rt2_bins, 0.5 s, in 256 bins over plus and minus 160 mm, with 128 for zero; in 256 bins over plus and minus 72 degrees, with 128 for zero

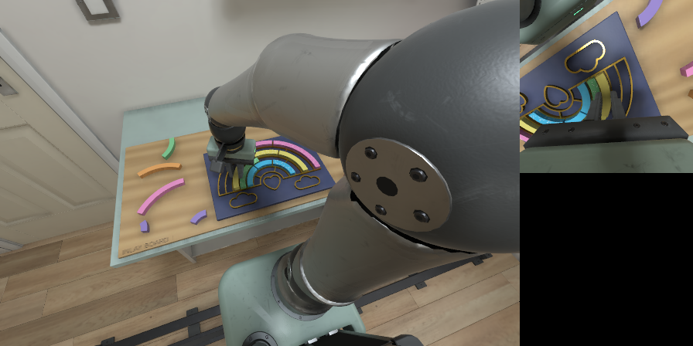R 341 94 852, 0 0 -100, 41 91 0, 15. Base. Head -17 55. Camera 1 129 1333, 55 -17 -82, -30 -96 0

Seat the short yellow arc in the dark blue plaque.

0 128 128 128 128 128 128 185 128 128 128 128 128
